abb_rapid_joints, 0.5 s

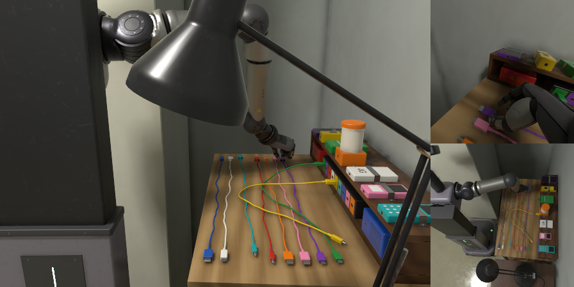R joints 145 74 -35 100 -2 43 26, 323 -566 26, 58 -7 -81, -11 -99 0, 12, tips 13 22 105, 13 57 106, 5 36 62, -8 34 55. Torso joints 831. Base. Camera -808 -350 392, 96 1 -28, 0 -100 -1
MoveAbsJ [145.0,74.5,-35.3,100.1,-2.0,43.3,26.3], vmax, fine, tool0;
g_MoveTo 11.9;
Set_thumb [13.0,22.0,104.8];
Set_index [12.9,56.8,105.7];
Set_middle [5.2,36.2,62.5];
Set_ring [-8.2,34.0,55.3];
Set_torso [830.6];
Set_base [0.0,0.0,0.0];

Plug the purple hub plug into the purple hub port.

MoveAbsJ [142.8,79.9,-29.3,96.9,-0.6,43.4,19.8], vmax, fine, tool0;
g_MoveTo 11.7;
Set_thumb [13.2,22.3,104.2];
Set_index [12.9,56.9,105.7];
Set_middle [5.2,36.3,62.7];
Set_ring [-8.2,34.0,54.9];
Set_base [0.0,0.1,0.0];
